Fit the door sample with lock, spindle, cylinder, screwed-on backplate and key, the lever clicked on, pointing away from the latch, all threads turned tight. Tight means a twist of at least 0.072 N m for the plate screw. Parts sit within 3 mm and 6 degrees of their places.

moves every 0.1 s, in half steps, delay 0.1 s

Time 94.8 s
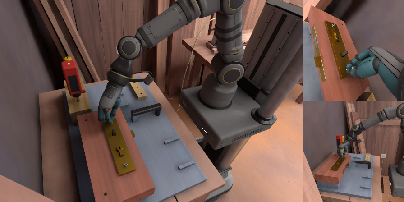C544 R477613344495600497448495415000t513534604i520544605m505545605e556536398

hold
hold
R500502502500500502500
R500504502
R500506502502500502500
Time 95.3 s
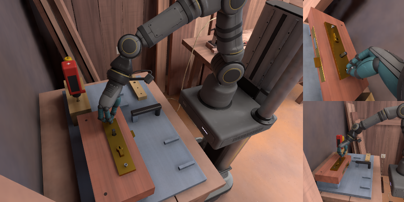C544 R477612344495600497448494415000t513534604i520544605m505545605e556536398

R500506500503498503500
R500506500503500505500
R500506500503500505500
R500504500501500504500
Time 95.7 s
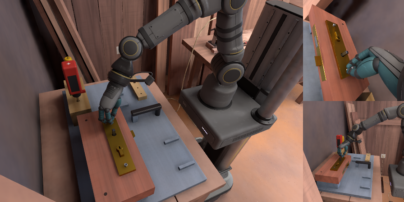C544 R477613344493600498449495414000t513534604i520544605m505545605e557536397

R502504500501500504500
hold
hold
hold
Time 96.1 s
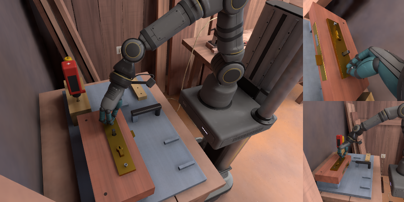C544 R477614344490599499449494414000t513534604i520544605m505545605e557536397

hold
Rt500497500i500503500m500503500
Rt500494500i500507500m500506500
Rt500493500i500508500m500507500
hold
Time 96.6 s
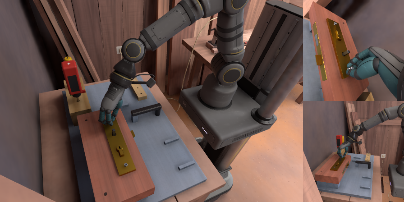C544 R477614344490599499449494414005t513531604i520547605m505549605e557536397

hold
hold
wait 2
R498488502t500496500i500504500m500504500
R498476502500502500500t500490500i500509500m500509500
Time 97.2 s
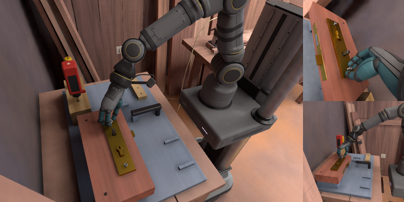C544 R477614344490599499449494414013t513527604i520552605m505552605e557536397

R498474502500512498500t500485500i500514500m500514500
R498482500499522496500t500482500i500517500m500517500
R496494499497530495500i500513500
R496500501497532495500t500492500
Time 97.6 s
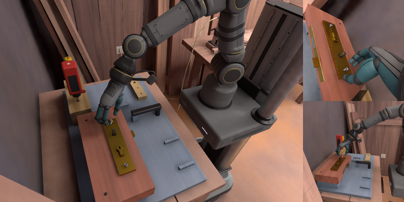C544 R477610344491600500443494418039t513514604i520565605m505565605e560535397

R496502501497532493500
R498502502499532494500
R498504502499532494500
R498504502499532496500
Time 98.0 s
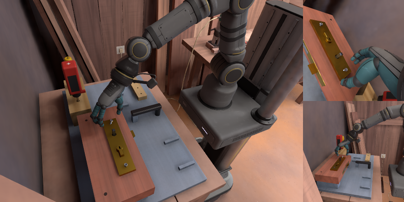C544 R476610344495600499428496431054t513506604i520572605m505572605e561535396

R496504501499532496500
R496504501501532496500
R496504501501532494500
R498502502501530494500
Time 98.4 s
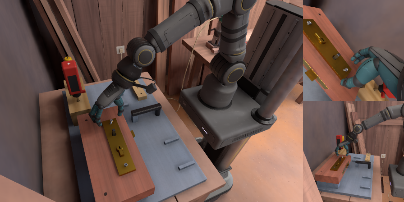C544 R476611344497600500415498447054t513506604i520572605m505572605e562535394

R498502502499520496500
R498500502
R498500502500502500500
hold
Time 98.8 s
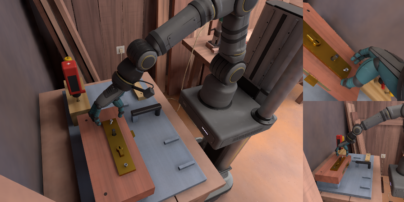C544 R476612344500600500409500459054t513506604i520572605m505572605e562535393

hold
R502510500
R504520501
R504524501
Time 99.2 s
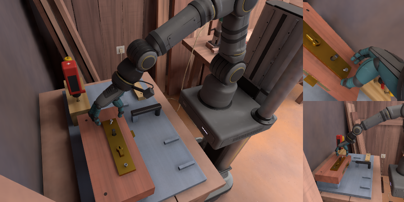C544 R476612344500600500409500459054t513506604i520572605m505572605e562535393

R504520501
R503512503
R505504503
R505500505
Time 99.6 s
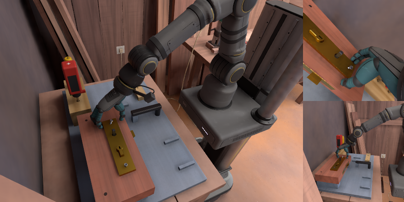C544 R477616344500600500409500459054t513506604i520572605m505572605e561535392

R505500503
hold
hold
hold
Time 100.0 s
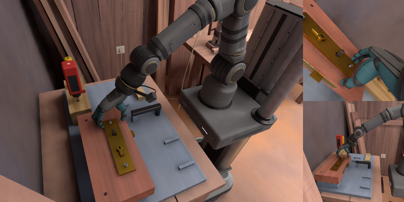C544 R478616345500600500409500459055t513506604i520573605m505573605e562535393

hold
Re496500511
hold
Re491500521
hold
